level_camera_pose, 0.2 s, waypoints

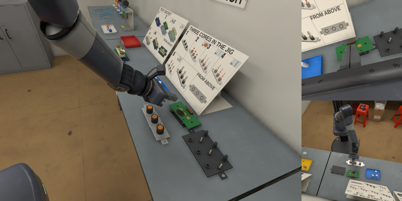R 97 380 472, 79 55 29, 35 0 -94, 0. Base. Camera 516, 2 64 77, 100 -3 0
R524595368579555529535500406000 B500500500

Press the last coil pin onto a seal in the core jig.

R513595375579555529535500406000
